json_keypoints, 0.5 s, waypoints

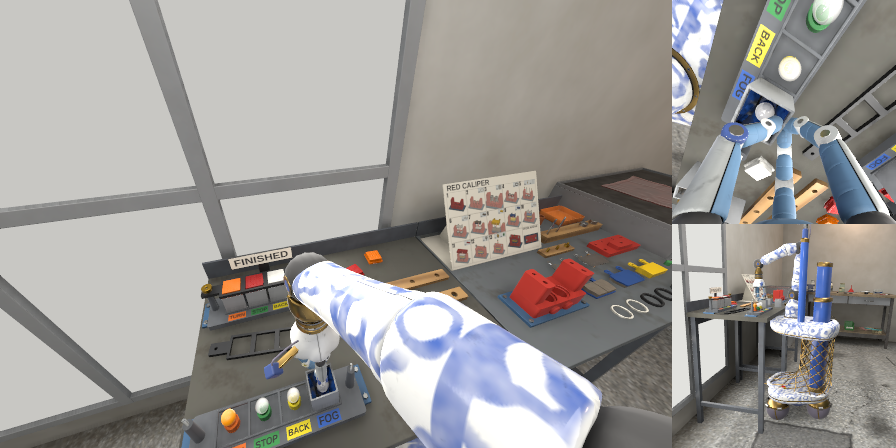R 272 169 945, -5 -1 -100, 97 25 -5, 0, tips 0 -10 146, 5 4 146, -6 4 146. Base. Head -4 34. Camera 28 146 1465, 83 -5 -56, -6 -100 0
{"arm": {"points": [277.5, 169.4, 1065.3, 262.4, 166.2, 945.8, 281.7, 171.3, 944.9], "thumb": [0.0, -9.8, 146.1], "index": [4.8, 3.9, 146.1], "middle": [-5.8, 3.8, 145.9]}, "base": [0.0, 0.0, 0.000], "head": [-0.064, 0.596]}

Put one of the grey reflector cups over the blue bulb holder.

{"arm": {"points": [281.7, 166.2, 1062.8, 262.8, 164.3, 943.8, 284.6, 170.0, 942.4], "thumb": [0.0, -11.8, 146.4], "index": [6.4, 5.3, 146.7], "middle": [-7.6, 5.2, 146.5]}}
